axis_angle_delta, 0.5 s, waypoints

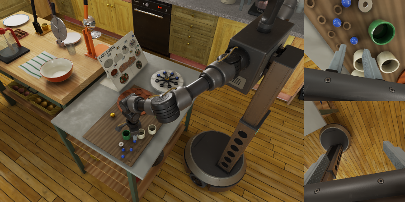R 323 -417 500, 0 0 -100, 0 -100 0, 110. L 332 651 86, 0 0 -100, 87 -49 0, 33. Base. Camera -201 1068 1138, 46 -49 -75, -73 -68 0

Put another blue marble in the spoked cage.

right position: 0.1 0.0 0.0
left position: 0.0 0.0 -5.7; rotation: 0.59 -0.22 0.77 0.5
base: 0.0 0.0 0.0
